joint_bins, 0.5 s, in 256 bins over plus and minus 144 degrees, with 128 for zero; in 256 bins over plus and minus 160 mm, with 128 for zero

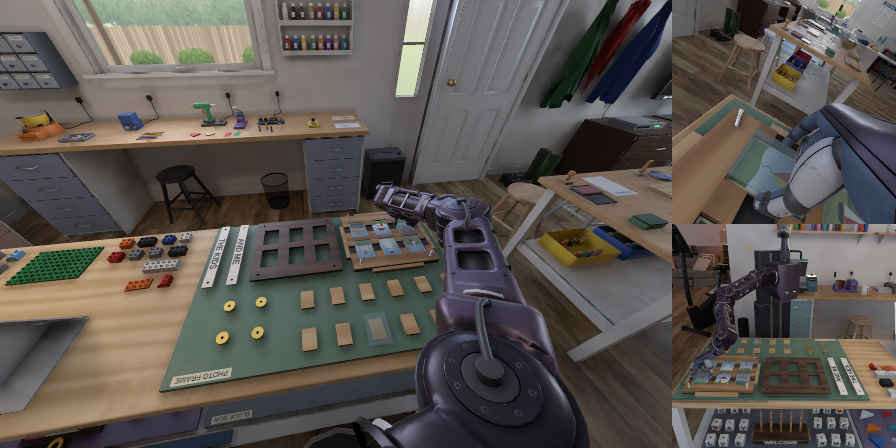R joints 70 67 -92 56 49 -75 130, 439 -638 39, 20 -21 -96, -51 -85 8, 35, tips 13 7 105, 13 72 105, 5 37 57, -8 35 51, -18 33 47. Torso joints 636. Base. Camera 116 -57 566, 59 -48 -65, -63 -77 0

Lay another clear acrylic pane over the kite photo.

129 126 128 124 130 126 123 65 128 128 128 128 128 128 128 128 128 128 128 128 128 128 128 128 128 128 128
